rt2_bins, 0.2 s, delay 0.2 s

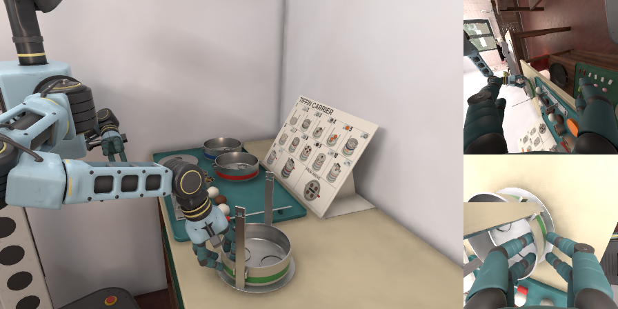R 266 -503 47, 34 -10 -94, -90 25 -35, 15, tips 18 -15 131, 19 15 131, -19 15 131, -19 -16 131. L 217 5 107, -20 -88 -42, 27 36 -89, 112, tips 19 66 131, 19 -66 131, -19 -66 131, -19 66 131. Base. Camera -61 -971 523, 56 74 -38, 79 -61 -1

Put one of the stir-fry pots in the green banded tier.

0 131 134 162 129 129 130 150 128 120 128 128 136 128 128 136 128 128 121 128 128 128 128 128 128 128 0 128 128 128 128 128 128 128 128 128 128 128 128 128 128 128
